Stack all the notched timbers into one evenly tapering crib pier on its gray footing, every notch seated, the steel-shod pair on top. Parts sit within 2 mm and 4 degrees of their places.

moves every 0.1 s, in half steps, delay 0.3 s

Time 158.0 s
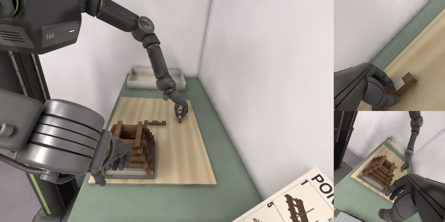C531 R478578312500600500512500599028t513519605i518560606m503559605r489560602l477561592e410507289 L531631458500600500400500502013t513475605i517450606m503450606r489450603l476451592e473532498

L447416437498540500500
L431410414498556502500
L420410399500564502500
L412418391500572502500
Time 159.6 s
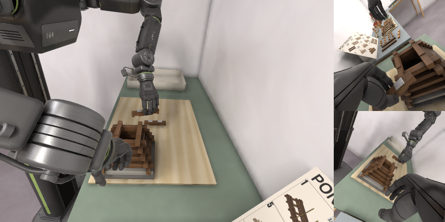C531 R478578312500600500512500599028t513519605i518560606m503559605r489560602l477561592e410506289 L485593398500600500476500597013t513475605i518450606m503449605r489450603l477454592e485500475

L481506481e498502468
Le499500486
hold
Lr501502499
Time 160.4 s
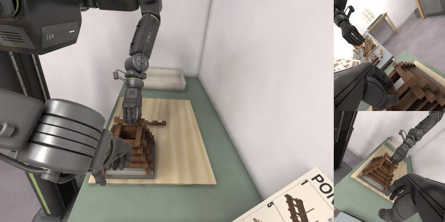C531 R479578312500600500512500599028t513519605i518560606m503559605r489560602l477561592e410507289 L476594386500600500502500600013t513475605i518450606m503449605r489450603l477454592e485499463

Re504504502 L496518506e503546524
L496520506500496498500
L498518504
L498516504e499526510
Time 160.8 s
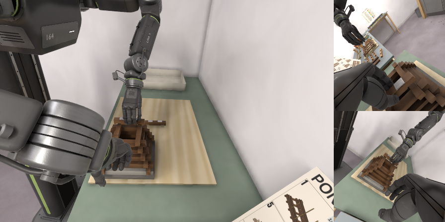C531 R478578312500600500512500599028t513519605i518560606m503559605r489560602l477561592e409507289 L475595386501600500500500600013t513475605i518450606m503449605r490450602l477454592e485503466

Re506498500
hold
L498500504
hold
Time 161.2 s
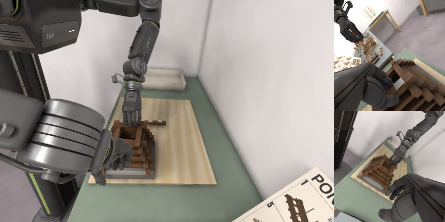C531 R478578312500600500512500599028t513519605i518560606m503559605r489560602l477561592e409507289 L475598386501600500499500600013t513475605i518450606m503449605r490451602l477454592e485508467

hold
hold
L498500502
hold
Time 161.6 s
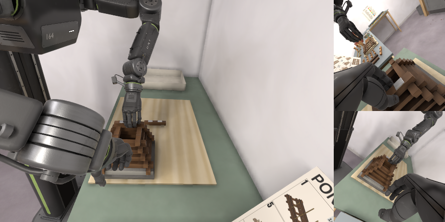C531 R478578312500600500512500599028t513519605i518560606m503559605r489560602l477561592e410507289 L475598386502600500499500600013t513475605i518449606m503449605r490450603l476454592e485509468

Lt500496499i500502499r500501500
Lt500498500i500501500
Lt500501500i500499500r500499500
Li500499500m500499500l500499500e500508506
Lt500502500i500498500m500498500r500498500l500498500
L498498504t500502500i500497500m500497500r500497500l500497500e499512512
L498494506t500504500i500496500m500495500r500496500l500495500e499510514
L498474508t500505499i500492499m500493500r500491500l500491500e501496520
L498450508t500498499i500498499m500499500r500498500l500494500
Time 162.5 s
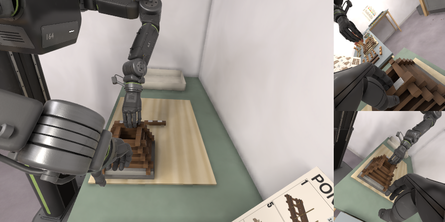C531 R478578312500600500512500599028t513519605i518560606m503559605r489560602l477561592e410507289 L475598386502600500499500600017t513477605i518447606m503447605r490448603l477452592e485510469

L510444535500498500500t500501500i500497500m500498500r500495500l500492500
L528456572m500499500l500494500
L544488609500496502500
L553520631500494502500
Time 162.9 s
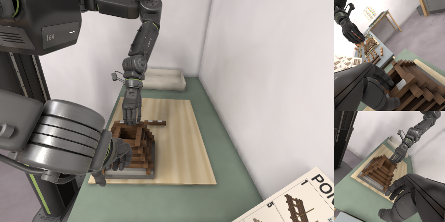C531 R479578312500600500512500599028t513519605i518560606m503559605r489560602l477561592e409508289 L476593388502600500499500600023t513479604i518442605m503443605r490443603l477444592e485507473

L554548639500494502500
L556566637
L547566617500496502500
L535556590
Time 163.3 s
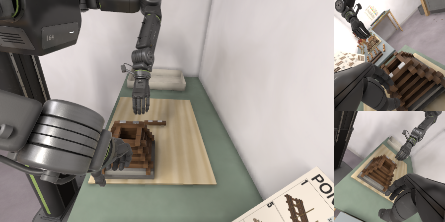C531 R478578312500600500512500599028t513519605i518560606m503559605r489560602l477561592e409508289 L484594407501600499496501600027t512481605i518441606m503441605r490440603l476439592e483502487

L526546568502496500500
L521542555
L519540551
Re506494500 L521556559e489548525
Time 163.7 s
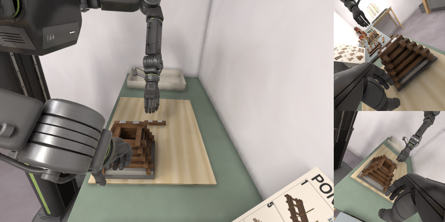C531 R478578312500600500512500599028t513519605i518560606m503559605r489560602l477561592e409508289 L491604423500600499494501600027t512481605i518441606m503441605r490440603l476439592e482501491

L524578571500498502500
L524594571
L519590557502498500500
L508564535
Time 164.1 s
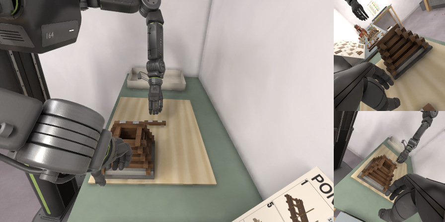C531 R478578312500600500512500599028t513519605i518560606m503559605r489560602l477561592e410507289 L494612431500600499493501600027t512481605i518441606m503441605r490440603l476439592e481507494

L503536514
L500514506
hold
hold
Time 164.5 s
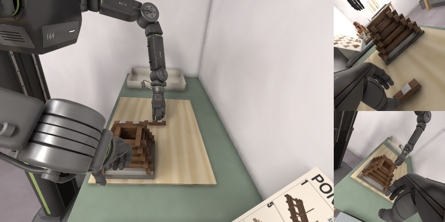C531 R479578312500600500512500599028t513519605i518560606m503559605r489560602l477561592e410507289 L497624438500600500492500600027t512481605i518441606m503441605r490440603l476439592e478518497

hold
L498516500t500494500i500505500m500504500r500505500l500504500
L498532500t500493500i500506500m500505500r500506500l500505500
L498538500i500507500m500505500r500506500l500505500
L498530500t500494500i500507500m500505500r500506499l500506500
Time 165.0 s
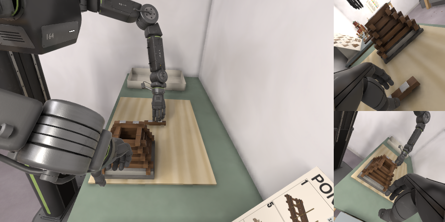C531 R478578312500600500512500599028t513519605i518560606m503559605r489560602l477561592e410507289 L497625439500600500492500600027t512481605i518441606m503441605r490440603l476439592e478519497

L498518502t500495500i500507500m500505500r500506500l500506500
L498510502t500500499i500502499m500505500r500506500l501506500
Lt500496499i500504499m500501500r500501500l501507500
L498498502t501494498i500504498r500502499
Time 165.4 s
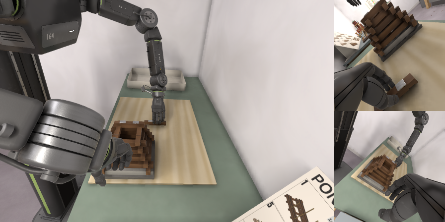C531 R478578312500600500512500599028t513519605i518560606m503559605r489560602l477561592e410507289 L497630438500600500492500600013t512474605i518448606m503447605r490448602l476446592e477524495

L500478502
L498452498r500501500
L493422482
L484404459500502500500
